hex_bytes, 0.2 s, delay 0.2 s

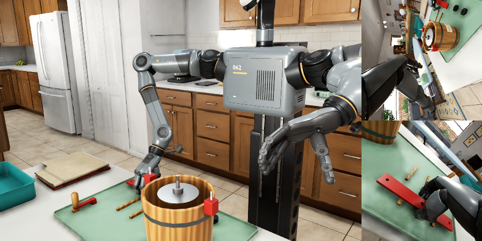R -137 553 1038, -1 100 0, -68 0 -73, 40, tips 17 20 123, 26 77 125, 6 76 124, -13 41 65. L 217 256 539, -34 71 -62, 88 0 -48, 96, tips 17 13 122, 29 -106 123, 6 -107 125, -18 -107 121. Camera 576, -1 26 97, 100 3 0

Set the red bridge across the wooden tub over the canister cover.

800800800800800800A528008218007FF7D08008007D0800800800800800800800800800800000800800800800800800800800800800800800
